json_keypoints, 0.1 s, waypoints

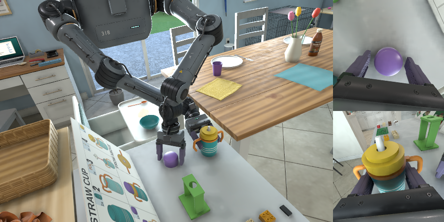R 550 157 56, 96 -3 -29, -3 -100 0, 70. L 523 -2 19, 19 -18 -97, -70 -72 0, 82. Camera 1080 -197 651, -78 28 -56, 40 91 -10
{"right": {"points": [435.5, 161.1, 90.9, 551.7, 202.1, 56.0, 548.8, 112.6, 56.2]}, "left": {"points": [500.8, 19.8, 135.1, 487.6, -38.9, 19.4, 558.6, 34.4, 19.1]}}

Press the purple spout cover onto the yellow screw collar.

{"right": {"points": [435.5, 161.2, 90.9, 551.6, 197.4, 56.0, 549.0, 117.5, 56.2]}, "left": {"points": [500.9, 19.3, 135.2, 502.2, -24.8, 19.4, 544.7, 20.4, 19.3]}}
